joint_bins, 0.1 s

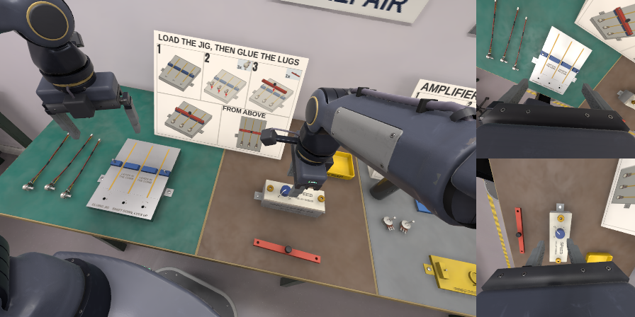R joints -10 29 1 99 -24 58 95, 463 -169 134, 0 -1 -100, 94 34 -1, 44. L joints -25 4 -21 113 -20 66 48, 362 240 205, 0 -1 -100, 58 -82 0, 110. Torso joints 536. Base. Camera 178 -111 575, 54 16 -83, 40 -91 8

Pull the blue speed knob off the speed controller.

128 131 127 128 129 124 135 102 130 128 126 127 128 128 126 255 128 128 128 128
